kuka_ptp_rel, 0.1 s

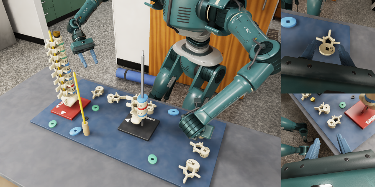R joints 80 58 -101 88 -45 55 -83, 480 -202 118, 0 72 -69, 100 1 0, 48. L joints 85 61 -123 77 -57 93 -150, 314 393 53, -66 -29 -69, -41 91 1, 61. Torso joints 382. Base. Camera 862 756 701, -46 -64 -61, -81 59 0

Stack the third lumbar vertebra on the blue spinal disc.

R: PTP_REL {A1 -0.01, A2 -0.04, A3 0.00, A4 -0.06, A5 0.02, A6 0.02, A7 -0.01}
L: PTP_REL {A1 -0.71, A2 -0.40, A3 0.02, A4 -0.69, A5 0.06, A6 -0.40, A7 -0.46}
